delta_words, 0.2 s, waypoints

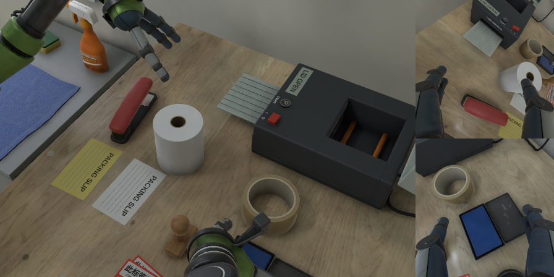R 71 682 330, 48 79 38, 60 2 -80, 126, tips 0 -75 146, 12 74 147, -12 74 147. L -81 615 719, 61 76 -22, -3 -25 -97, 126, tips 0 75 145, 12 -74 147, -12 -74 147. Camera 748, 0 77 64, 100 0 0

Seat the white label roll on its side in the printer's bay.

R right 0 tipaway 0 L right 7 up 21 near 58 tipaway 2 cw 6
